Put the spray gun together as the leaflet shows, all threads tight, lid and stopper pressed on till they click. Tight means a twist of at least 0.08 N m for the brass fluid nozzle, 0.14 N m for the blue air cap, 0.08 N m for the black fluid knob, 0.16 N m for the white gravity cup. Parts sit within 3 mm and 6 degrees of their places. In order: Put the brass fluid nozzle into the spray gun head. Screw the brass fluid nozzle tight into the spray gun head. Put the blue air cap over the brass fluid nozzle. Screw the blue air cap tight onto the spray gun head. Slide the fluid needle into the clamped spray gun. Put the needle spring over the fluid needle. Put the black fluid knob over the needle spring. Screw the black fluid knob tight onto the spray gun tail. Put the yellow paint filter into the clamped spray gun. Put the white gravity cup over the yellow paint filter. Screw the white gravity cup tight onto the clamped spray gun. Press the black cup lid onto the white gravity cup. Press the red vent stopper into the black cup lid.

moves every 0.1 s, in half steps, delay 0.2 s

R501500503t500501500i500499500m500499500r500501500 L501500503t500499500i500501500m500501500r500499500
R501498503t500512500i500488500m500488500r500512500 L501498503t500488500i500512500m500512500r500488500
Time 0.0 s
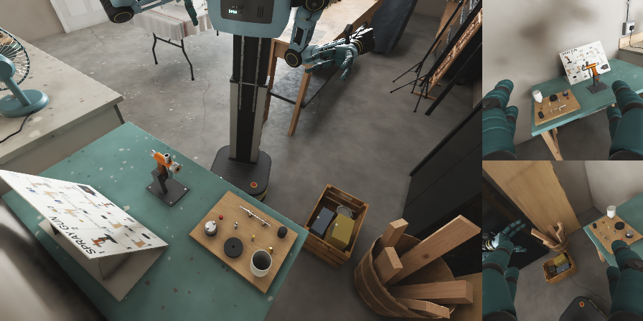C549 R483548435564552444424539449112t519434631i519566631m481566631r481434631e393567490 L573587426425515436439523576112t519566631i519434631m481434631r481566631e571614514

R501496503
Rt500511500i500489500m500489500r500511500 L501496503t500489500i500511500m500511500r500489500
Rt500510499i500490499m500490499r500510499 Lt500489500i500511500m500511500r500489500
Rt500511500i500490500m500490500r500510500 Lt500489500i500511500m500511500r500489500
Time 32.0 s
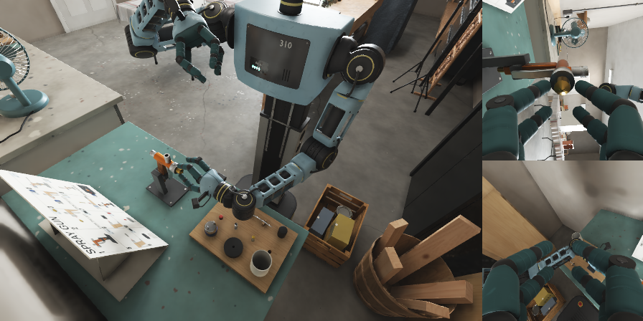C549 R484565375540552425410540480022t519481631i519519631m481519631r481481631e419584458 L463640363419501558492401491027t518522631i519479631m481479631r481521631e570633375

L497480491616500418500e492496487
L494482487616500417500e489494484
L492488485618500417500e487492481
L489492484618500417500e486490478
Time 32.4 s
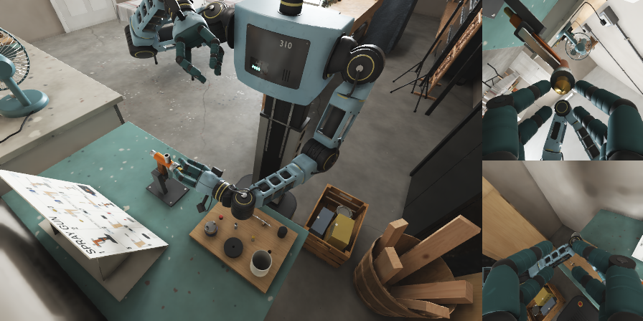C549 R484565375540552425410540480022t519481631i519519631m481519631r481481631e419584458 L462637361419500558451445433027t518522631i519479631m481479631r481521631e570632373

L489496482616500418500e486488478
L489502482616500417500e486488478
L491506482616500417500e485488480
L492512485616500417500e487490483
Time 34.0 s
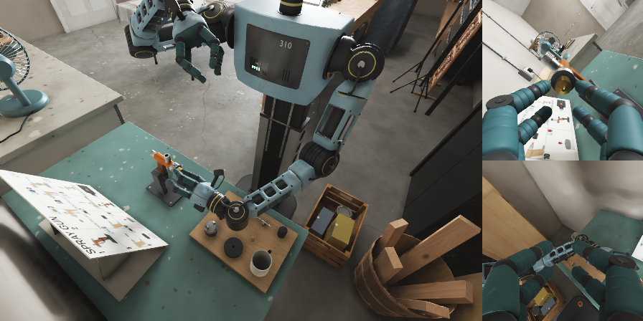C549 R483565375540552425410540480022t519481631i519519631m481519631r481481631e419584458 L459644356418500558538575554027t518522631i519479631m481479631r481521631e566629366

Lt500491500i500508500m500508500r500492500
Lt500496499i500506499m500505499r500495499
Lt500495500i500505500m500504500r500496500
Lt501500500m500504500r500496500
Lt500501500i500499500m500503501r500497501
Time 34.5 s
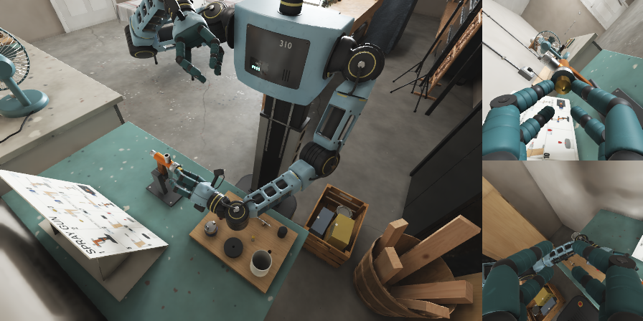C549 R483565375540552425410540480022t519481631i519519631m481519631r481481631e419584458 L459644356418500558538576553017t519517631i519484631m481485630r481515630e566629366

Lt500501500m500504501r500496501
Lt500497499i500504499m500502499r500498499
Lt500492498i500511497m500508497r500492497
Lt500488496i500518493m500514493r500486493
Lt500488495i500518492m500514493r500486493
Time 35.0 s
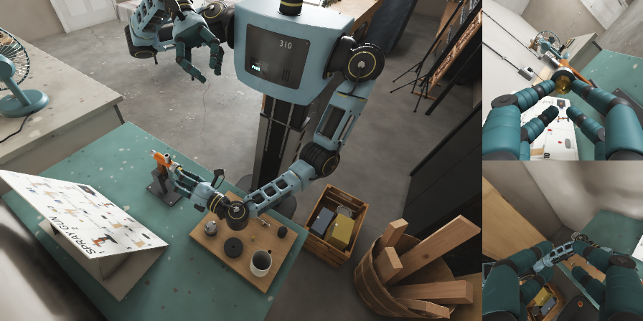C549 R484565375540552425410540480022t519481631i519519631m481519631r481481631e419584458 L459644356418500558538576553015t519516631i519485631m481489630r481511630e566629366

L501494498472500520500t500488495i500518492
L499486496435500548500m500509496
L499480496405500570500t500488496r500491496
L501476496392500578500
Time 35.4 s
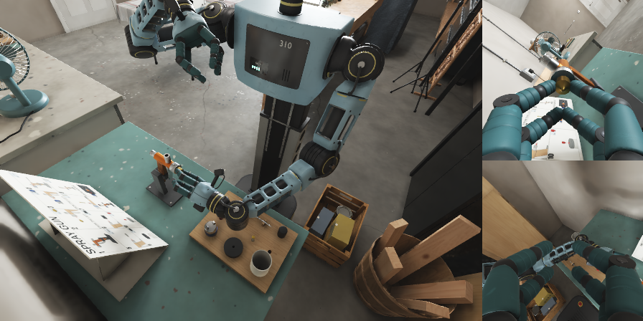C549 R483565375540552425410540480022t519481631i519519631m481519631r481481631e419584458 L458643355418500558524591534013t519515630i519485631m481494628r481506628e566628366

L502476501387500580500e495502509
L505476504384500582500e496504511
L508476509386500582500
L511478512386500582500
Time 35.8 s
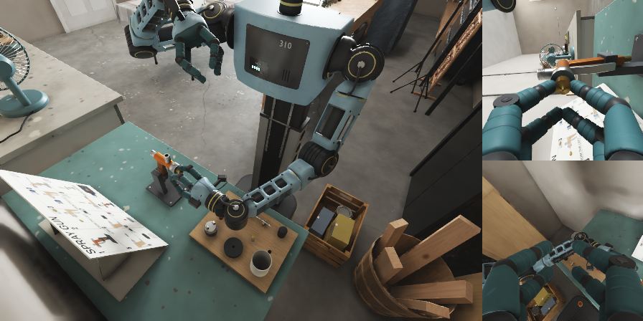C549 R483565375540552425410540480022t519481631i519519631m481519631r481481631e419584458 L458640355419500558483596476013t519515631i519485631m481494628r481506628e565629367

L512482515386500582500
L513486517386500582500
L515492518386500582500e508510520
L517496518386500582500e508510522
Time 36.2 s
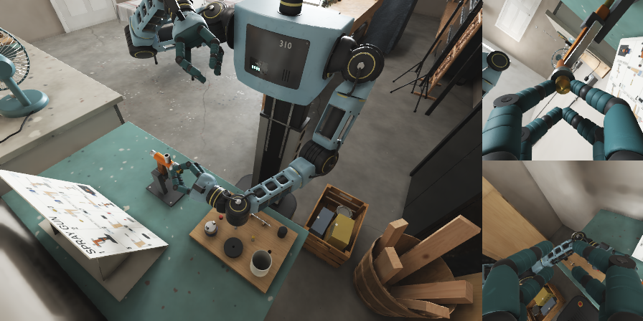C549 R484565375540552425410540480022t519481631i519519631m481519631r481481631e419584458 L459637357419500558447541426013t519515631i519485631m481494628r481506628e567630369

L515500520386500582500e508510522
L515506518386500582500e508508520
L513510517386500582500e507508517
L512514515386500582500e503506516
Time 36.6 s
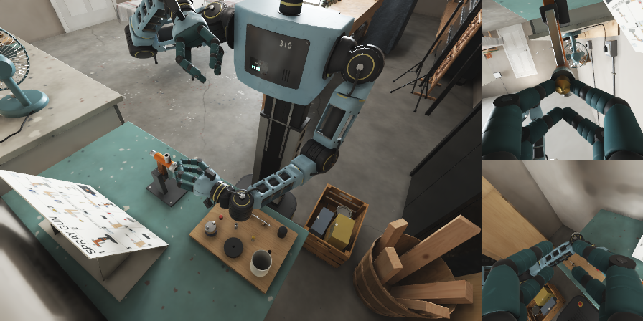C549 R484565375540552425410540480022t519481631i519519631m481519631r481481631e419584458 L462637361419500558447458426013t519515631i519485631m481494628r481506628e569632373

L509518511386500582500e502504513
L508520507386500582500e499502510
L505520504384500582500e496500507
L503522499384500582500e492500504
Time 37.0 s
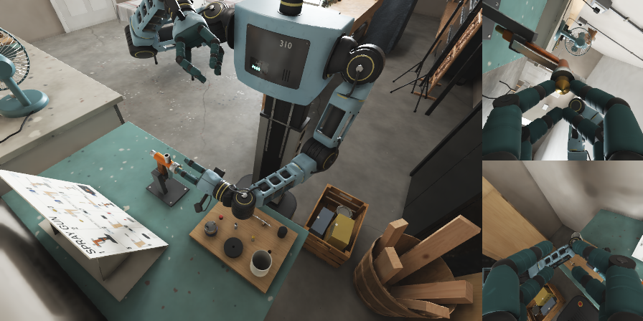C549 R484565375540552425410540480022t519481631i519519631m481519631r481481631e419584458 L463640363419500558490402486013t519514631i519485631m481494628r481506628e570633375

L499520496384500582500e487498500
L496518492386500582500e484496497
L493516489385500584500e481494494
L492512485386500582500e480492491
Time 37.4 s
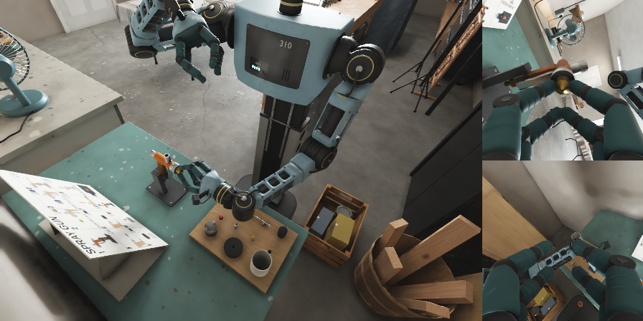C549 R483565375540552425410540480022t519481631i519519631m481519631r481481631e419584458 L463643362419501558531416544013t519514631i519485631m481494628r481506628e568633376

L494508487411500563500
L496502492450498536500
hold
hold
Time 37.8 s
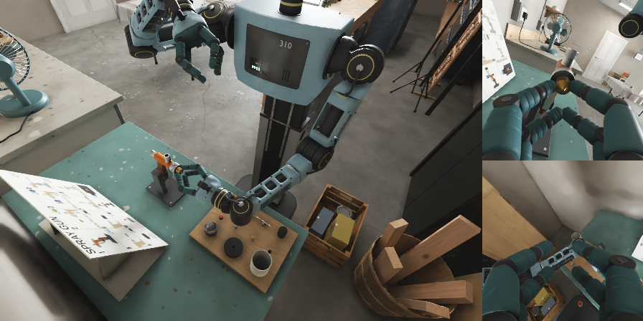C549 R483565375540552425410540480022t519481631i519519631m481519631r481481631e419584458 L461645360419500558555468577013t519515631i519485631m481494628r481506628e566632375

L502498501500500500500
Lt500490496i500517493m500508496r500492496
Lt500495498i500508497m500504498r500496498
Lt500501500i500499500m500499500r500501500
Lt500502500i500497500m500497500r500503500
Lt500504500i500495500m500496500r500504500
Lt500506500i500493500m500490501r500510501
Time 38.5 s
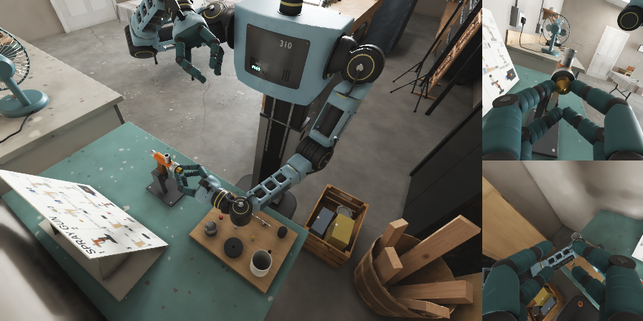C549 R484565375540552425410540480022t519481631i519519631m481519631r481481631e419584458 L461645360418500558555470578017t519517631i519484631m481493628r481507628e566632375

Lt500506500i500496500m500489502r500511502
Lt500502500m500490502r500510502
hold
L507498504525500481500m500496501r500504501
